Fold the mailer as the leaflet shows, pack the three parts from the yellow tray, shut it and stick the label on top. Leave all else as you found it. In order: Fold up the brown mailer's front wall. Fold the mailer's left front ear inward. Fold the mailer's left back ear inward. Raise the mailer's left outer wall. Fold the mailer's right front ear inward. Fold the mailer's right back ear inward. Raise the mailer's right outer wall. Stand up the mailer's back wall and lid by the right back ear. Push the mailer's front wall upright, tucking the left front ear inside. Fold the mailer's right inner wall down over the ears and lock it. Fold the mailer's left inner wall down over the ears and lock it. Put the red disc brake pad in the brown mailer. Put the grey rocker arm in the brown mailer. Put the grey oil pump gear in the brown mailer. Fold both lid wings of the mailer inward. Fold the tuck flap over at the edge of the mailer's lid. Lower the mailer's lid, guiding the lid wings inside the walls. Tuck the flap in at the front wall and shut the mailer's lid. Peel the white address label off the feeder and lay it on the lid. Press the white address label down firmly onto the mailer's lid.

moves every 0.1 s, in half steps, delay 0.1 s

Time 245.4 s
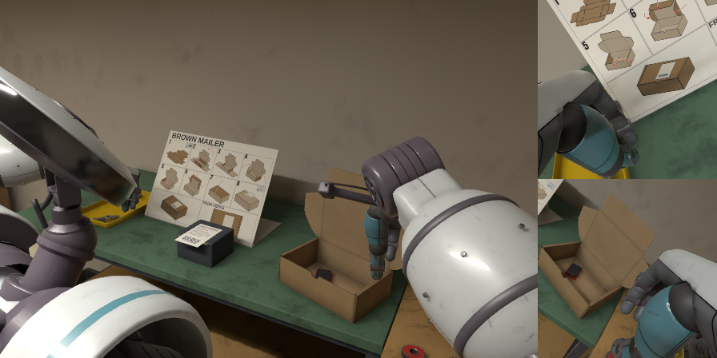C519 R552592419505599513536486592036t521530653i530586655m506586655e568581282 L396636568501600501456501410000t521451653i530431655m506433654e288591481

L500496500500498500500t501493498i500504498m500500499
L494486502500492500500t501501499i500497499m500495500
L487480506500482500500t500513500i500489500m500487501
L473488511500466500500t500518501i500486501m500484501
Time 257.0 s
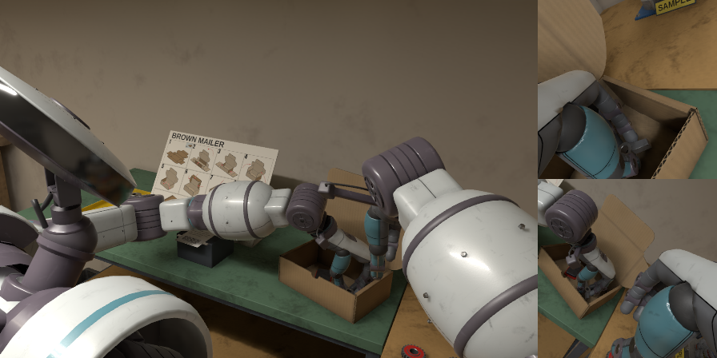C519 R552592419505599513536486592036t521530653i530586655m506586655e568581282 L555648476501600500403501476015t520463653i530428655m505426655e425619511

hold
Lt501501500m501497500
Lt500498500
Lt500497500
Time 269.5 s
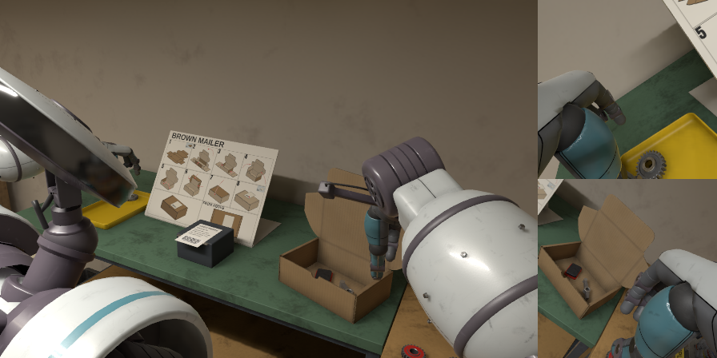C519 R552592419505599513536486592036t521530653i530586655m506586655e568581282 L381633618512597520449523417052t521490653i522391655m508446593e298599492

L497514497491498505500t501491487i501510488
L497514497491496505500t501495490i501505492
L497514497492496506500t501498495i501503493
L497514497494498505500t500498496i501503494
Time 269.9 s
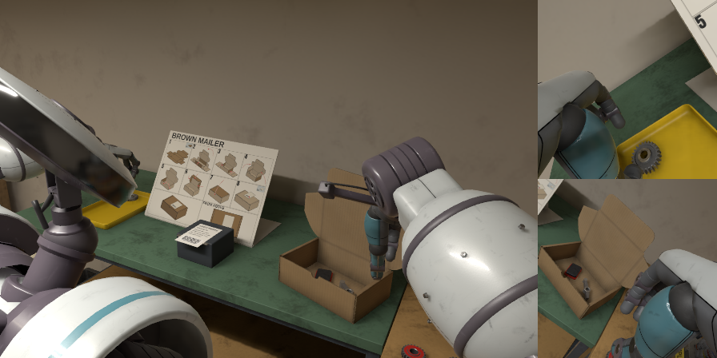C519 R552592419505599513536486592036t521530653i530586655m506586655e568581282 L380635617509599513450516415035t523480640i523403644m508446593e300599493

L497514497493498503500t499500500i501501498
L497514497491498505500t500501500i500499500
L497514497492498506500t500501501
L497512497492498506500
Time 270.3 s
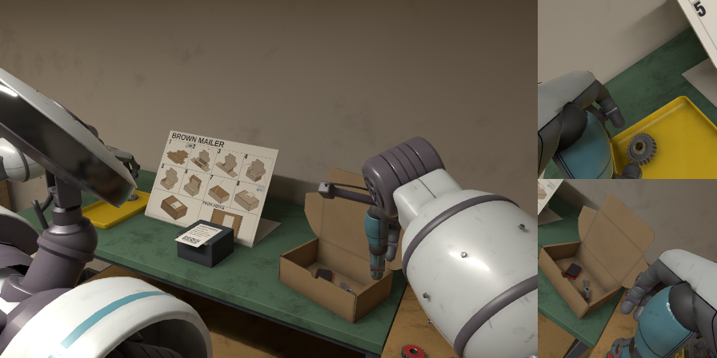C519 R552592419505599513536486592036t521530653i530586655m506586655e568581282 L379638616505600508451509413034t523479639i523404641m508446593e301600495

L497512497493498503500
L497512497494498502500
L499512498495498504500
L500512497495498504500
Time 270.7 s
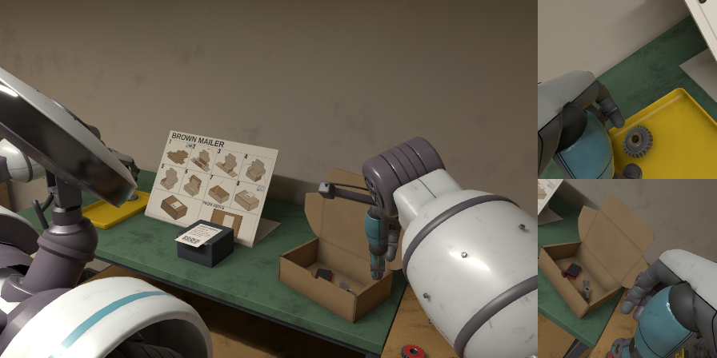C519 R552592419505599513536486592036t521530653i530586655m506586655e568581282 L378641615502600503452504412034t523480639i523404641m508446593e303601496

L500512497495500504500
L499512498497500503500
L497508500
L497504500498498501500
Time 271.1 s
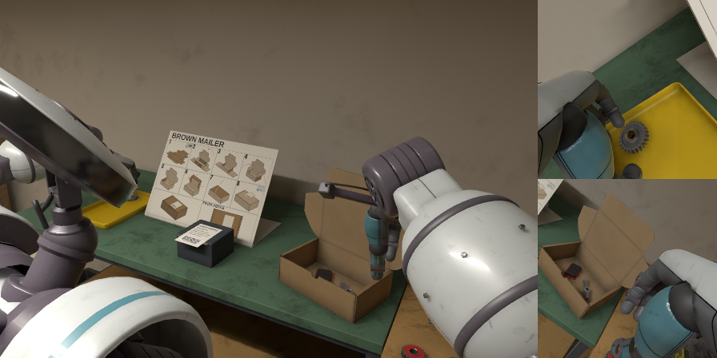C519 R552592419505599513536486592036t521530653i530586655m506586655e568581282 L378644615500600501453501412034t523480639i523404641m508446593e304602497

hold
hold
L500486500
L500472500
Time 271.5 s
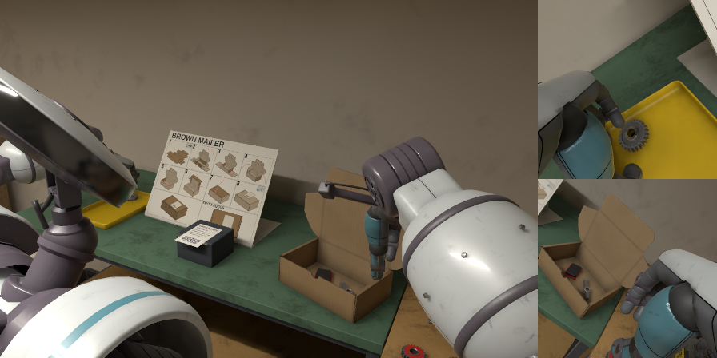C519 R552592419505599513536486592036t521530653i530586655m506586655e568581282 L378644615500600500453500411034t523480639i523404641m508446593e304602497

L500468500
L502474499e503490503
L500486500
L500494500
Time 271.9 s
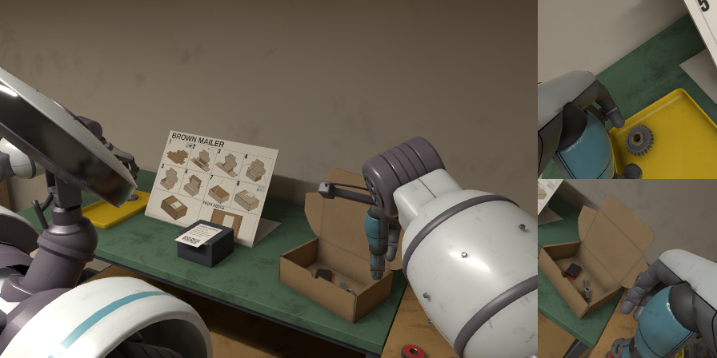C519 R552592419505599513536486592036t521530653i530586655m506586655e568581282 L378638614500600500453500411034t523480639i523404641m508446593e305601498

hold
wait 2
Lt501503504i500496505m500500505
Lt501512511i501485512m499497524
Lt500523513i503474512m498471549
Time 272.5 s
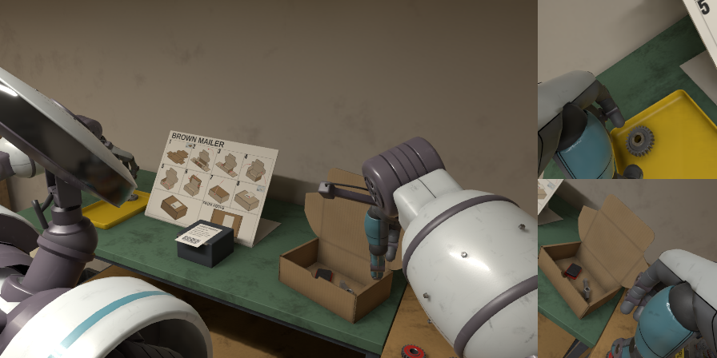C519 R552592419505599513536486592036t521530653i530586655m506586655e568581282 L378638614500600500453500411038t523482642i523400644m508446597e305600498

Lt497527508i505475506m498434552
Lt498520502i506487502m499438532
Lt500509500m500461509
Lt500504499i502498500m500481500
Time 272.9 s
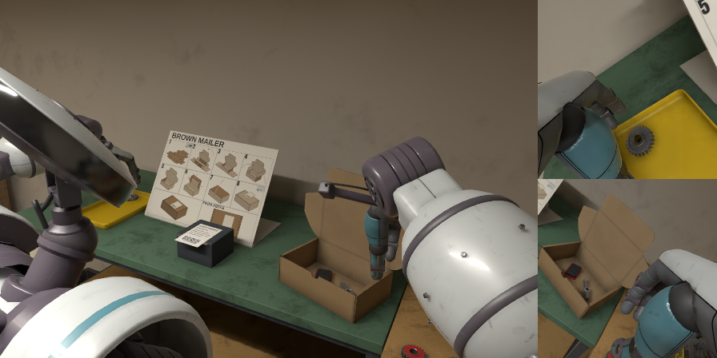C519 R552592419505599513536486592036t521530653i530586655m506586655e568581282 L378638614500600500453500411114t521512653i529372654m506383655e305600498

hold
hold
L504498505503502497500t500497501i500502501m500502500
L505496509505502496500t500493502i500505501m500507500
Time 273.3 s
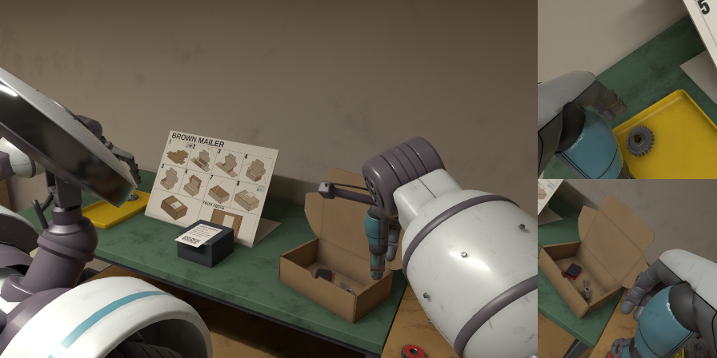C519 R552592419505599513536486592036t521530653i530586655m506586655e568581282 L378637615500600500453500412119t522514652i530371654m506370654e305600498

L505496509506502495500t500490501i500508500m500510500
L506498508507502497500t500489500i500509500m500511500
L506498508507502497500t500490500i500509500m500510500
L506496508507502497500t499491500i500510500m500510500
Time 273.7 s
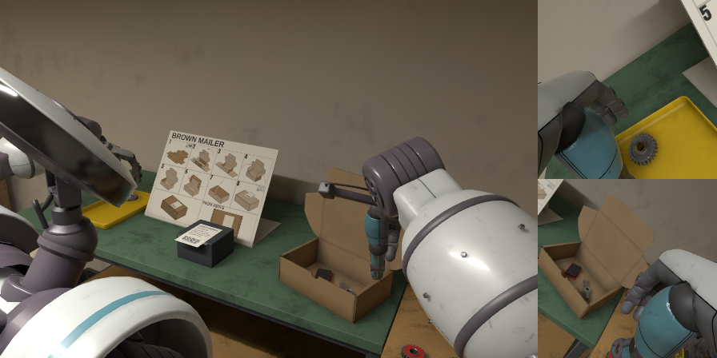C519 R552592419505599513536486592036t521530653i530586655m506586655e568581282 L380637617503600505452506413098t522501653i530382655m506383654e304600497

L505496509508502494500t500490500i500510500m500510500
L505496509508502494500t500489500i500510500m500511500
L505496509507502497500t500490500i500510500m500511500
L508496509507502497500t500490500i500511500m500511500
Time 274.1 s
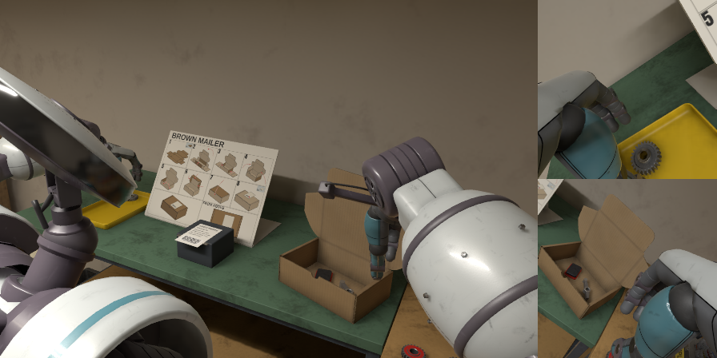C519 R552592419505599513536486592036t521530653i530586655m506586655e568581282 L381636619507599510451512414072t522489654i530395655m506396654e304601497

L509498508506502495500t500491500i500511500m500511500
L508498509506502495500t500491500i500511500m500511500
L505496509507502497500t500491500i500507500m500505500
L505496509509502495500t500491500i500505500m500505500
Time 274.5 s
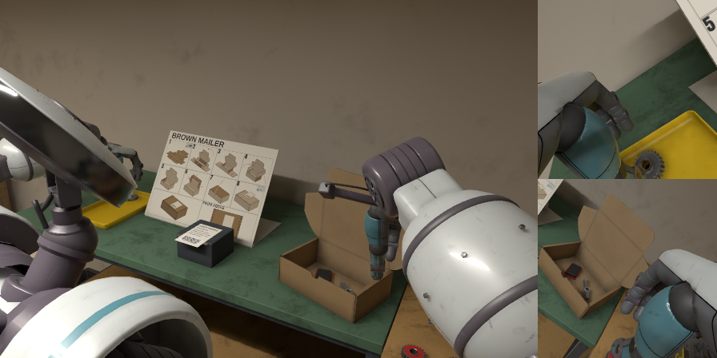C519 R552592419505599513536486592036t521530653i530586655m506586655e568581282 L383635621510598515450518415047t521477654i530409655m506410655e303601496

L506496508509502495500t500500499m500502500
L506498508507502497500t501493498i500509498m500506499
L506500508506502495500t500498500i500502500m500502500
L506502508506502495500t500496500i500503500m500501500
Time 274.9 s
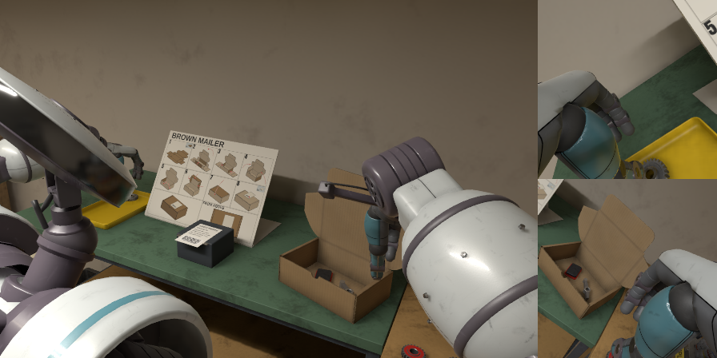C519 R552592419505599513536486592036t521530653i530586655m506586655e568581282 L384634623513597521449524417034t522470652i530417654m506415654e303601496

L503502507507502497500t500488498i500507499m500504499
L505502506507502497500t499500500i500499500m500499500
L506500508505502496500
L506502508505502496500
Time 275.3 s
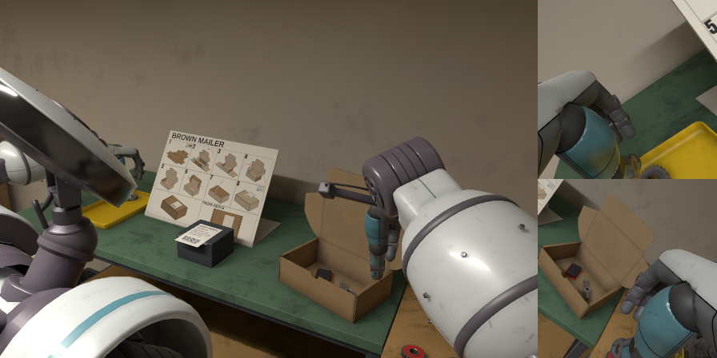C519 R552592419505599513536486592036t521530653i530586655m506586655e568581282 L385635625516596525449530419027t521465652i530418654m506416654e302602495

L505506506505502496500t500503501
L503508503
L500510500
L500512500
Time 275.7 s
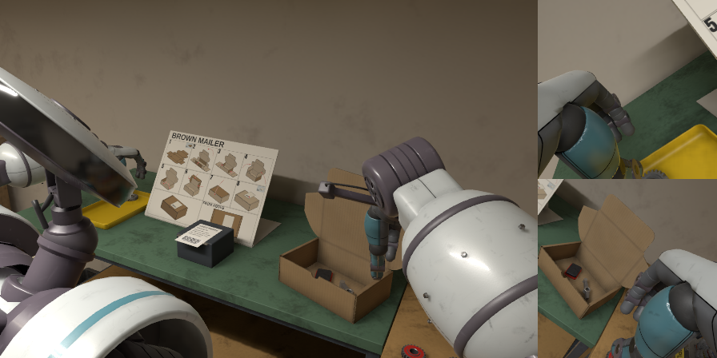C519 R552592419505599513536486592036t521530653i530586655m506586655e568581282 L386636626518595527449532421034t521470653i530415654m506415654e302602495

L498512501
L501512502
L501512502
L500512500
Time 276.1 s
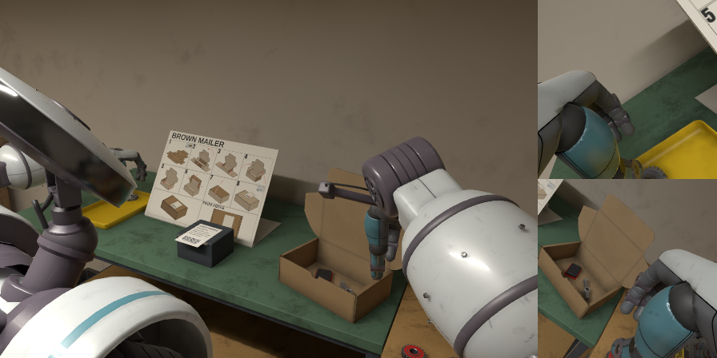C519 R552592419505599513536486592036t521530653i530586655m506586655e568581282 L386638626518595527449532421034t521470653i530415654m506415654e302603495

hold
L500502500
hold
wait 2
L500504500
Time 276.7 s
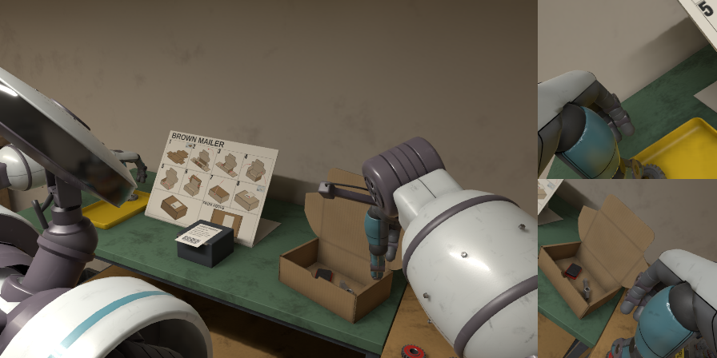C519 R552592419505599513536486592036t521530653i530586655m506586655e568581282 L386639626518595527449532421034t521470653i530415654m506415654e302603495

L500506500
L500508500
L500508500
L500508500
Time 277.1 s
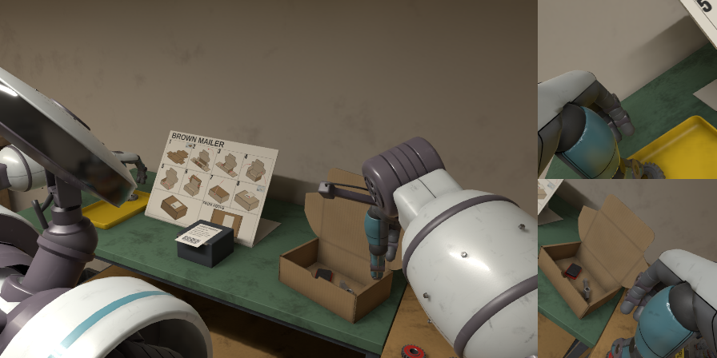C519 R552592419505599513536486592036t521530653i530586655m506586655e568581282 L386641626518595527449532421034t521470653i530415654m506415654e302603495

L500506500
L500506500
L500506500
L500508500
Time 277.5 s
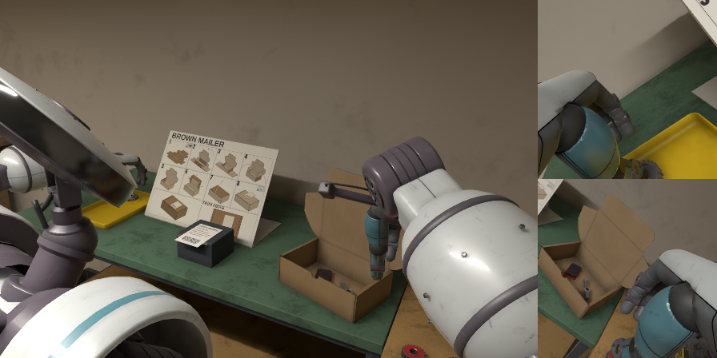C519 R552592419505599513536486592036t521530653i530586655m506586655e568581282 L386642626518595527449532421034t521470653i530415654m506415654e302604495

L500508500
L500508500
L500506500
L500500500
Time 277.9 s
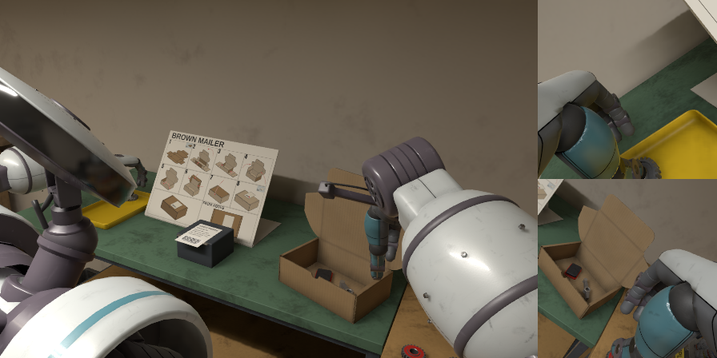C519 R552592419505599513536486592036t521530653i530586655m506586655e568581282 L386644626518595527449532421034t521469653i530415654m506415654e302604495

hold
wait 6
L499502498
L497504493
L495504484
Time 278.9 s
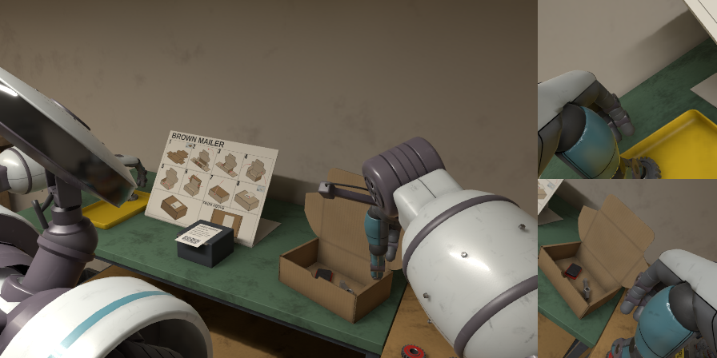C519 R552592419505599513536486592036t521530653i530586655m506586655e568581282 L386644626518595527449532421034t521469653i530415654m506415654e302604495

L494504479
L492502478
L491502479t501503500
L494502479500500500500
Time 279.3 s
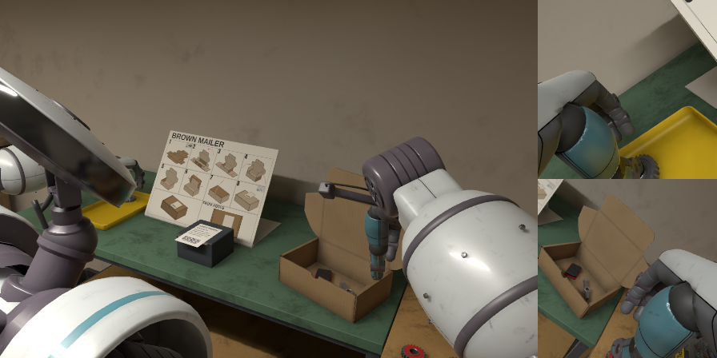C519 R552592419505599513536486592036t521530653i530586655m506586655e568581282 L385644621518595527449532421032t521467653i530415654m506415654e299602492

L491502479
L492502481t500504500
L494502487t500504501
Lt500504501
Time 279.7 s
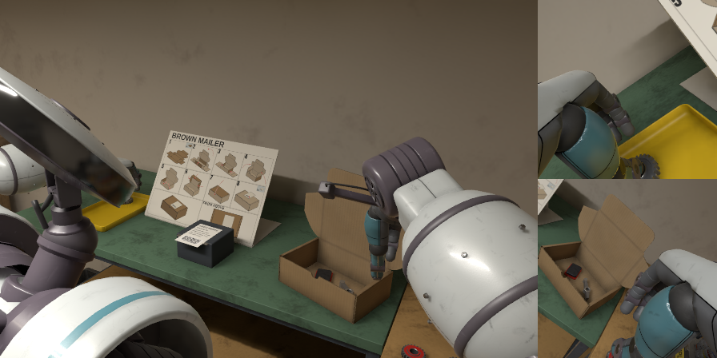C519 R552592419505599513536486592036t521530653i530586655m506586655e568581282 L383644617518595527449533421033t522468653i530415654m506415654e295600489

L500504500t500504501
hold
hold
L501490502
L501474502
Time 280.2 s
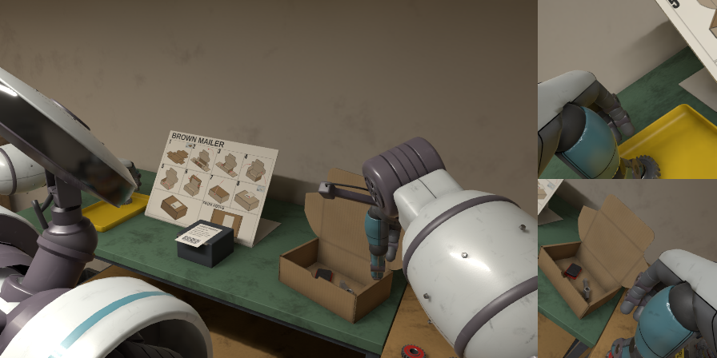C519 R552592419505599513536486592036t521530653i530586655m506586655e568581282 L383644617518595527449532421034t521469653i530415654m506415654e295599489

L501454502t500501500
L500442500t500498500
L499442498
L500450500
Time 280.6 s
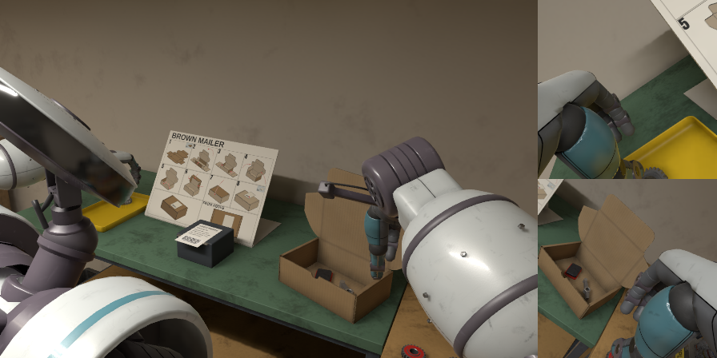C519 R552592419505599513536486592036t521530653i530586655m506586655e568581282 L383636617518595527449532421036t521471653i530415654m506415654e295598489

L500470500
hold
hold
hold
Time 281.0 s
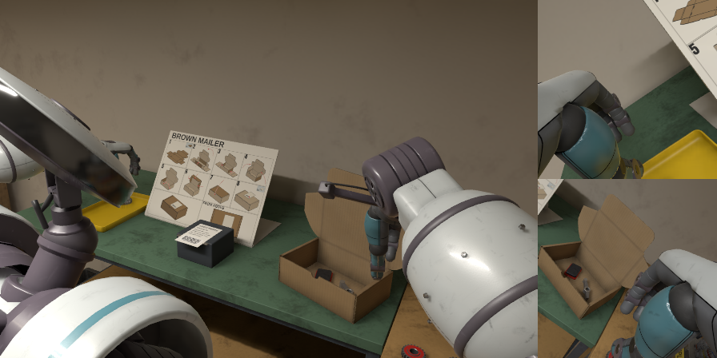C519 R552592419505599513536486592036t521530653i530586655m506586655e568581282 L383629617518595527449532421034t522470653i530415654m506415654e295598489

Lt500501500i500497501m500501500
Lt499510502i498486503m500509495
Lt500526502i496474502m501526473
Lt500533500i493464498m502526455
Lt501531497m501515454
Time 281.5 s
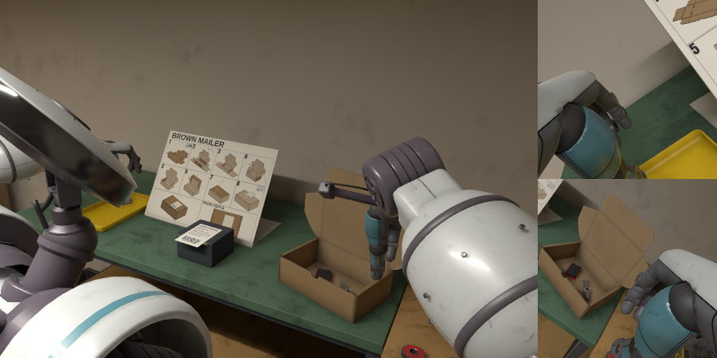C519 R552592419505599513536486592036t521530653i530586655m506586655e568581282 L383629617518595527449532421053t521488656i527394657m508435635e295598489

Lt500520496i497485496m501505469
Li498494498m501504489
Lm500502494
hold
